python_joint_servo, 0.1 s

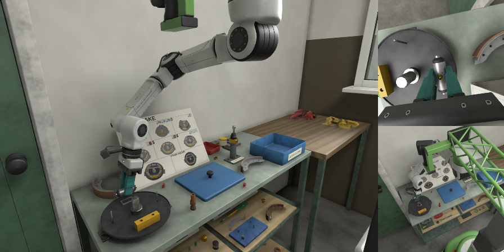R joints 2 83 -126 100 -112 42 19, 595 322 878, 0 26 -97, 100 1 0, 23. Torso joints 561. Base. Camera -78 554 1313, 76 -59 -29, -62 -78 -3
arm.servo_j([0.032, 1.441, -2.205, 1.751, -1.953, 0.734, 0.329])
arm.gripper.move(0.023)
torso.move(0.561)
base.move(0.000, 0.000, 0.000)

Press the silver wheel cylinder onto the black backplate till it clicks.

arm.servo_j([0.019, 1.425, -2.226, 1.726, -1.970, 0.711, 0.340])
arm.gripper.move(0.000)
torso.move(0.559)
